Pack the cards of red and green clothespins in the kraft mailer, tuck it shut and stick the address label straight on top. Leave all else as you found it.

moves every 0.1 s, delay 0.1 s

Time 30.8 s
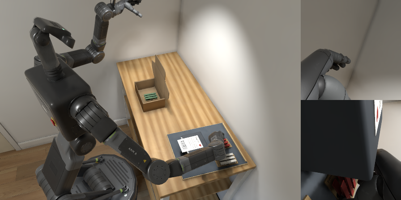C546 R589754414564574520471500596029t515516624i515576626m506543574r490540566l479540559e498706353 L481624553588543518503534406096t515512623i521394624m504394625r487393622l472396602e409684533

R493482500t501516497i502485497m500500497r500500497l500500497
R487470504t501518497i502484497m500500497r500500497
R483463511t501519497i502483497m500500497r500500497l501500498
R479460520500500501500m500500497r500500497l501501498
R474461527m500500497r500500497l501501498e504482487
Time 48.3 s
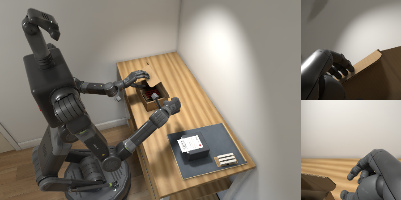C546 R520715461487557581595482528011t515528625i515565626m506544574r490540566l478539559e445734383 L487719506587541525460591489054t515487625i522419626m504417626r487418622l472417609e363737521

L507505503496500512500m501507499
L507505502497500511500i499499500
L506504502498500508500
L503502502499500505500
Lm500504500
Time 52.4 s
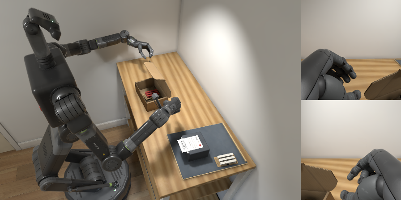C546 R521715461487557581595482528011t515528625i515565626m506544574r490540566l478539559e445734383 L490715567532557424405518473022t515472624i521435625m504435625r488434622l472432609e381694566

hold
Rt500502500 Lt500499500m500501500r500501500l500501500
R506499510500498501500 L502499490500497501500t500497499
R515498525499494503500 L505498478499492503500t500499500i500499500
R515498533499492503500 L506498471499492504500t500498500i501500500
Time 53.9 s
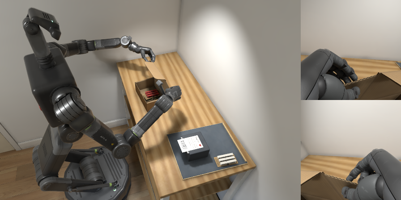C546 R522715484477557579592487536000t515536625i516558626m506544574r490540566l478539559e455730398 L495715551537557427408513463007t515464624i521442626m504443626r488441622l472439609e378694567

Rt500506499i501494499 Lt500496500i500506500m500506500r500505500l500505500
Rt500506498i501494498r500500499 Lt500496500i500505500r500505500l500505500
Rt501511496i502489496m500500497r500500497l501500498 Lt500498499i500502499m500501499r500507500l500507500
Rt501515494i502485494 Lt501492497i499503498m500501498
R500499497m500500497r500500497l501500497e499501502 L500500497t501486495i499505497m500502498r500502499
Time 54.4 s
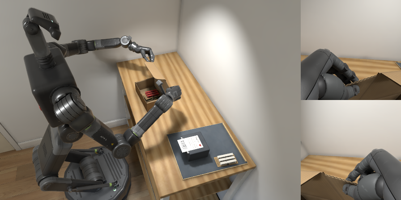C546 R522715484477557579592487536000t515540625i517554626m506544573r490540565l479539559e455730398 L495715551537557427408513463000t515462625i521447626m504447626r487448622l472446609e378694567

Rt501515495i502485494m500500497r500500497 Lt501484494i499506497r501503499
Rm500500497r500500497l501500498 Li500507498m500503499l500501500
Rm500500497r500500497l500500498 Lr501503499
Lr500504498
Ri503484494m500500497r500501497l500500498 L500499498t500486495i499507497
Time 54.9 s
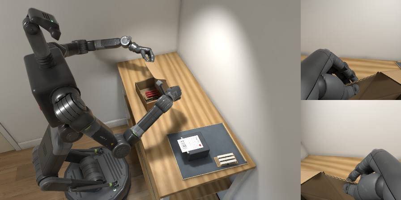C546 R522715484477557579592487536000t515541625i516554626m506544568r490540560l479540555e454731398 L495715551537557427408514464000t516461624i521447626m504447625r488449623l472450609e378694567

R499499498500502500500 L499499498499497500500
R495500497501509500500m500500497r500501498l500501498e487507497 L495500496499490500500
R490501496502515501500e481510492 L491501495498484500500
R489501496502516501500m500501498r500501498e481509490 L490501494498484500500
R491500498502514501500e485507493 L492501494498486499500
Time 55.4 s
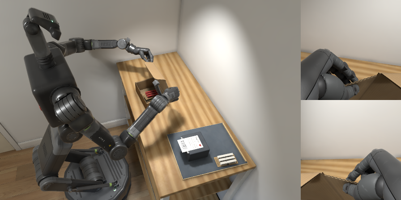C546 R520715483490555583597488520000t515541625i517554626m506544564r490541557l478540552e448734396 L493715550549556433415513448000t515461624i521448625m504447625r487448622l472450609e371690570

R493500499502512500500r499501499l500501499e486506496 L494501494498488499500e488501501
R492501499502513500500e485507499 L495501492498488500500e488522492
R491501499502514501500e483507502 L495501491498486500500e489539483
R489501500502516501500t502513495r500502499e482507505 L494501491497483499500e491548475
R489501501502518501500e480506509 L494501490497481499500t501486495i500505498r502506497e494550470
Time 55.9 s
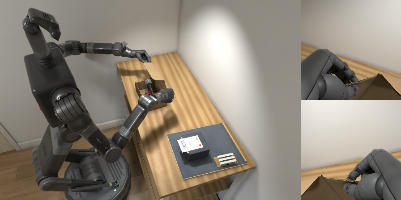C546 R518715482508553584599488498000t514542624i517554626m506545563r490542556l478541551e442736395 L491715548563554443428513432000t515461624i521448625m504447625r486448623l472450609e366695568

R488501503502519501500e479506513 L494501490497480499500
R487502504503519502500e480505516 L495501489497479499500
R487502505503520502500e482504517 L496500488497479499500
R487502506502520501500e486502518 L496500487497479499500i499506498r501504498
R488502508502520501500e491500519 L497500487497480499500
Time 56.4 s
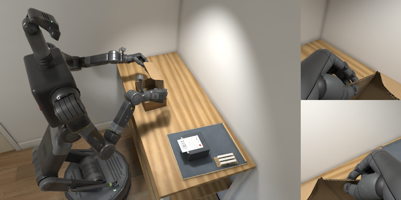C546 R513716483535550579593490464000t514542624i517554626m506545563r490543555l478541551e433739401 L488716544580550466456510411000t515460624i521447625m504447625r488449622l472450609e365717553

R488502510502520501500e495499521 L498500484497479499500
R487502512503519501500e499497522 L499500482497480499500i500508497r500502499
R486503515502516501500t503512495e502496521 L500501479498484498500
R485504515502512500500e504496515 L500503478499488498500
R485506513502506498500e506498504 L498506479500493497500
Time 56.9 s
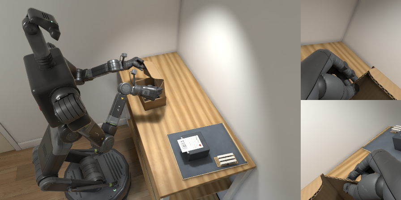C546 R508716487559547566577493437000t515542624i517555626m506545563r490543555l478541551e431738410 L487716538588547492487507401000t517460624i522444626m504448625r488451621l472450609e372730534

R485509507502502495500e508500491 L495509482501498495500
R486512501503500493500e510501480 L492512486502500493500
R487515498504499492500e508502475 L490515489503501492500
R488517496504498491500e502502475 L490517490504502491500t497488495m501503499
R488519496503498490500e497503477 L490518491505503490500
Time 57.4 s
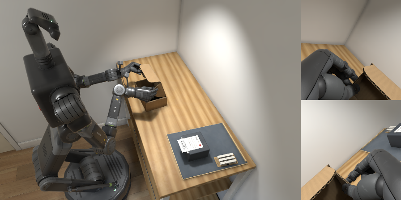C546 R500721488567534566573487432000t517540625i517554626m506545563r490543555l478541551e434739403 L482721533594534499494513401000t517460624i522443627m504447626r488451621l472450609e364736524

R490519497503497490500 L491519493505504490500
R492520497503496490500 L493519494505504490500
R493521497503496490500 L494520495505504491500
R494519497502496491500 L495519495505504493500
R497515498501497494500 L497514497504503495500
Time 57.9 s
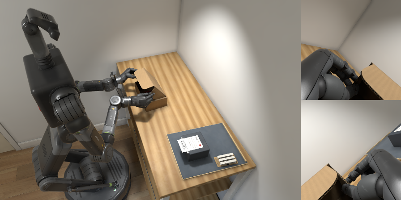C546 R496728485570518569572478434000t517540625i517555626m506545563r490543555l478541551e432739395 L477727531598518497493522403001t516461624i522442627m504447626r488451621l472450609e354738519

R499510500501498497500 L500510497502502497500t499492498i499508498m500502499
R500507501500499499500 L502506498501502499500t500499500i500501500m500501500
R501505501 L502504498t500501500i500499500m500499500r500499500l500499500
Lt500501500i500499500m500498500r500498500l500498500
Rt499515495 Lt500502499i500499499m500497499r500497500l500497500
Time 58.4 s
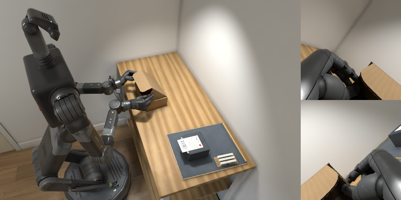C546 R495730485570513571571475434000t517539625i517554626m506545563r490543555l478541551e432739392 L476730531599513495492525404004t516462625i522440627m504446626r488451621l472450609e351738517

Lt500502499i500499499m500497499r500497500l500497500
Lt499507500i500495499m500492500r500489501l500492500
Li499496498r500488501l500489500
Lm500495500l500492500
Li499500499l500493500
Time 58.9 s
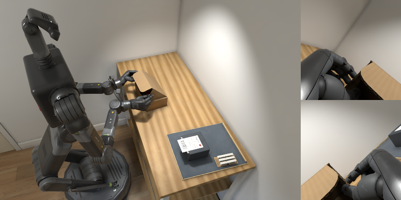C546 R495730485570513571571475434000t517539625i517554626m506545563r490543555l478541551e432739392 L476730530599514495492525404018t515469624i522434625m504437626r488438621l473439609e351738517

Li499501500
Li500502500l500498500
hold
Li500502500
Li500502500
Li500502500
Li500503500
L502500501
L503501501
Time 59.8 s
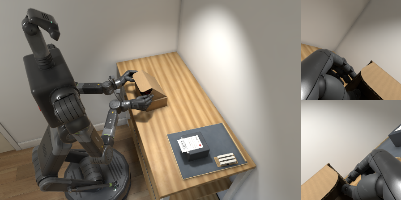C546 R495730485570513571571475434000t517539625i517554626m506545563r490543555l478541551e432739392 L477730531599514495492525404018t515470624i521436626m504436625r488436622l473434609e351738517

L503501501
Rt498516495i502483493
hold
hold
L491498501t500503500i500498500m500497500r500497500l500497500
L480497502t500508500i500492500m500492500r500492500l500492500
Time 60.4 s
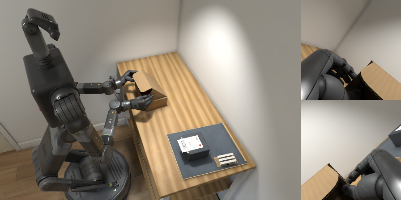C546 R495730485570513571571475434000t516539625i516554626m506545563r490543555l478541551e432739392 L477731531599514495492525404018t515470624i521437626m504436625r488436622l473434609e351738517

L472494504500500501500i500491500
L471491507501502503500t500501500i500498500m500499500r500499500l500499500e470487516
L476484513504505508500t500503500i500496500m500497500r500497500l500497500e473479535
L484477519506508514500t500509500i500492500m500492500r500491500l500492500e480469555
L494471521509511519500t500514500i500486500m500486500r500487500l500489500e493457573
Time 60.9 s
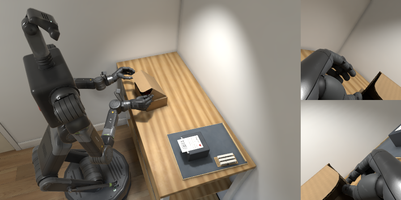C546 R495730485569513571571475434000t516539625i516554626m506545563r490543555l478541551e432739392 L464726535597522491485528405034t515477624i521428626m504428625r488428622l473426609e339732525

L502469520511514523500r500489500e505443582
L507470516511515525500l500496500e515436577
L510474511511515525500l500497500e521438561
L512477503511515525500l500497500
L514479498511514526500
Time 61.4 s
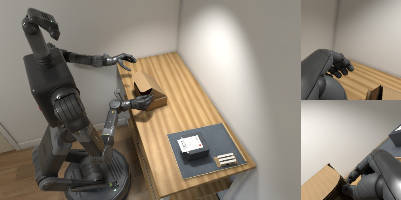C546 R495730485570513571571475434000t516539625i516554626m506545563r490543555l478541551e432739392 L465713542577560478452533419059t515490624i521416626m504416625r488415622l473415609e342706560

L517482490511514525500
L520485485511515525500
L523489477511516525500
L525491471511516525500
L528495465511515525500
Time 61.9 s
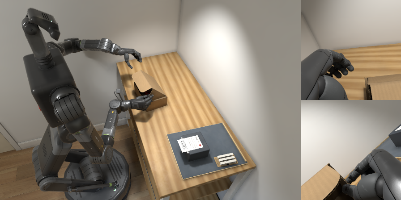C546 R495730485569513571571475435000t516539625i516554626m506545563r490543555l478541551e432739392 L472707535538590479422519440059t515490624i521416626m504416625r488415622l473413609e366692570

L529497460511515525500
Rt498516494i503483493 L529500457511514523500
L528502457510513521500e569480472
L522503464508509516500
L514502476505506510500
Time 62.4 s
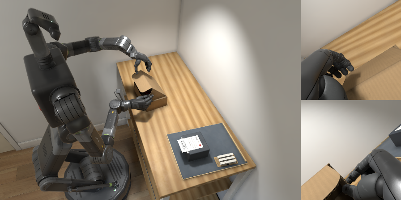C546 R495730485569513571571475435000t516539625i516554626m506545563r490543555l478541551e432739392 L485708514493600494407492464059t515490624i521416626m504416625r488415622l473413609e408683558

L506501488
hold
hold
L500499501500500500500
hold
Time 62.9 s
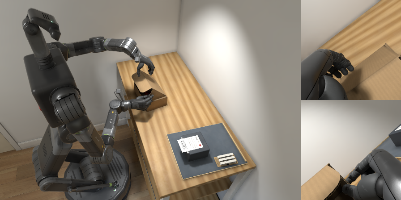C546 R495730485569513571571475435000t515539625i516554626m506545563r490543555l478541551e432739392 L486708511490599496407489466059t515490624i521416626m504416625r488415622l473413609e412682555

hold
L497509498501498498500t500499500m500501500r500504500l500504500
Rt498512496i502487495 L494518497501496496500t500495500i500502500r500506500l500506500
Rt500504499i501496499 L493520497501496497500t500498500m500502500r500502500l500502500
Rt500499500i500501500 L495515498501498498500t500495500i500505500m500505500r500503500l500502500
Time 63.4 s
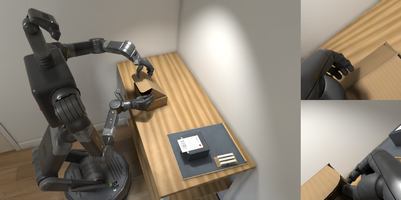C546 R495730485569513571572475435000t515539625i516554626m506545563r490543555l478541551e432739392 L485713511493600497408492463056t515488624i521417626m504417625r488420622l473418609e411684555

Rt500499500i500501500 L498510499501499499500t500497500i500505500m500505500
Rt500498500i500501500 L499507500t500495500i500502500m500501500
Rt499498500i499502500 Lt500499500i500502500m500502500
R499499498i500501500 Lt500496500i500503500r500505500l500506500
R491497493t499494499i499506499m500499503r500498502l500499501 Lt500493499i500504499m500503499
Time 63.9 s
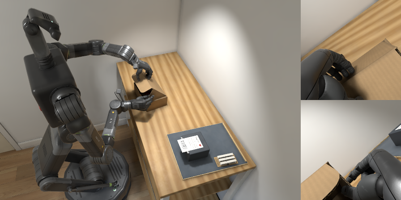C546 R495731485569514571572475435000t516536625i516557626m506545563r490543555l478541551e432739392 L484717511494600498408493462048t515484625i521422626m504421626r488422622l473420609e409687555

R483496486t500490499i499511499m500498504r500499504l500499503
R478495479t500487499i499513499m500497505r500498507 Lt500494499i500505499m500504499r500503500l500503500
R480493473t500491500m500500506l501499505 L499500499501500499500i500504500m500503500r500503500
R489491467r500500504e497494467 L498503499503500493500t500496500i500504500m500503500
R498491466m500501504r500500502l500500503e503491465 L496506498506500486500t500496500i500504500m500503500r500502500l499502500
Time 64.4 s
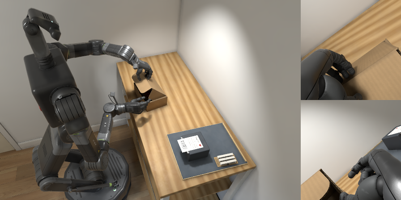C546 R487729476569515571572475435019t515523625i515571625m506543570r490541562l478540556e427739384 L484717511495600498408495461039t515478624i521425625m504424625r488428622l473427609e409687555

R505493471r500500502l500500502 L494509497507500483500t500497500r500502500
R506495480m500500502 L493510497508500482500m500503500r500503500l500503500
R504497491r500500502 L494510497508500482500t500499500r500503500
Rr500499501l501500501 L494510497508500482500r500501500
Rr500499501 L495510498508500482500r500501500l500501500e484515501
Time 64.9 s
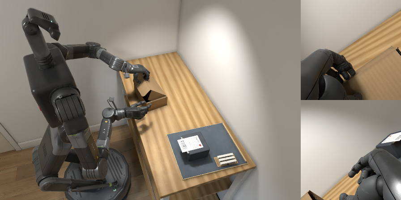C546 R488726465569514571572475435020t515522625i515571625m507543574r490541565l478540559e428736372 L483721510525596511411527463034t515477624i521428625m504428625r488431622l473430609e401694557

L497510499508500481500t500498500i500502500m500501500l500501500e485515500
L498510499508500481500t501495499i500503500m500502500r500502499e485516499
L498510499508500482500e486517497
R501499500 L498510499507500482500i500503500l500501500e486516495
L498510499507500483500t500499500i500502500r500501500e487516495
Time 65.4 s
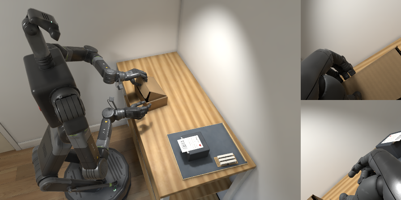C546 R488726465569514571572475435020t515522625i515571625m507543574r490540566l479540559e428736372 L482724510553581523425558469030t515475623i521430625m504429625r488432621l473431609e394701557

L498511499507500485500t500501500i500501500r499500500l500501500e489514494
L497513498506500488500r499500500e491513494
L496514498504500491500t500500501r501500500
L495514498502500494500t501500500i500499500m500499500r501500500l500499500
L496510498500500500500t500501500i500498500m500498500r501499500l500498500
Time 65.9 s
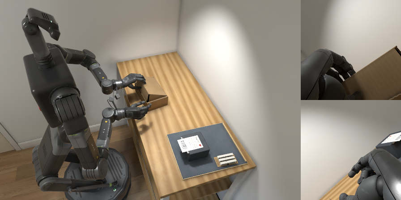C546 R488726465569514571572475435020t515522625i515571625m507543574r490540566l479540559e428736372 L480730509570565529440576475030t515475624i521430625m504429625r488431622l473432609e388709554

L496508498497500506500t500502500i500498500m500497500r500498500l500497500
L496504498495500512500t500503500i500498500m500497500r500498500l500496500
L496503498493500515500
L496503498494500514500t500507500i500494500m500494500r500492500l500491500e506493504
L495506498495500511500t500507501i500494500m500494500r500491499l500491500
